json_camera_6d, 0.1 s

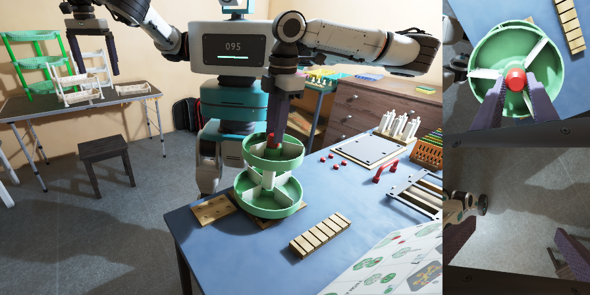R -446 -279 827, 0 86 50, -98 -10 18, 128. L 144 -35 616, 0 86 50, 27 49 -83, 34. Base. Camera 517, 0 -86 -50
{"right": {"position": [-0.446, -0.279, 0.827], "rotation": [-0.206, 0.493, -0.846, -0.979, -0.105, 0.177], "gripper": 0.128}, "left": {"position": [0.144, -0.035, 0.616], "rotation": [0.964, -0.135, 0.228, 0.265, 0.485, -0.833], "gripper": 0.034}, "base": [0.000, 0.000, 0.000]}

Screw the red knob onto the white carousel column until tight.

{"right": {"position": [-0.446, -0.279, 0.827], "rotation": [-0.206, 0.493, -0.846, -0.979, -0.105, 0.177], "gripper": 0.128}, "left": {"position": [0.144, -0.035, 0.616], "rotation": [0.969, -0.126, 0.215, 0.249, 0.487, -0.837], "gripper": 0.051}, "base": [0.000, 0.000, 0.000]}
